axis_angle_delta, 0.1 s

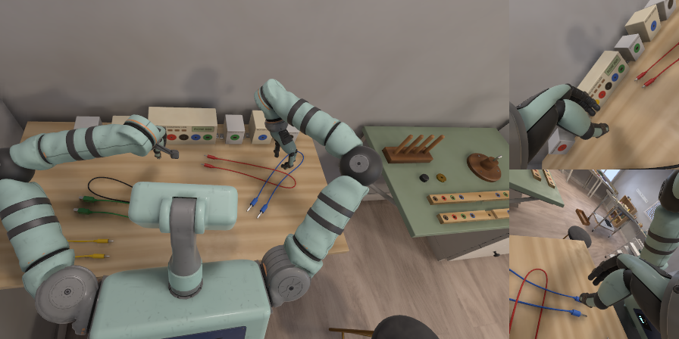R 476 -288 979, 1 0 -100, -86 -51 -1, 26, tips 13 20 105, 18 59 106, 4 58 105. L 526 65 962, 0 0 -100, -98 17 0, 25, tips 13 -20 105, 18 -59 105, 4 -58 105. Base. Camera 3 -1 1653, 53 -24 -81, -15 -97 19

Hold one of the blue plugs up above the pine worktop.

right position: 0.4 -0.2 -0.3; rotation: 0.49 0.86 -0.13 0.3; gripper: 2.6; thumb: 0.0 0.0 0.0; index: 0.0 -0.1 0.0; middle: 0.0 0.0 0.0
left position: 0.4 -0.2 -0.3; rotation: 0.47 0.88 -0.02 0.3; gripper: 2.5; thumb: 0.0 0.0 0.0; index: 0.0 0.1 0.0; middle: 0.0 0.0 0.0
base: 0.0 0.0 0.0
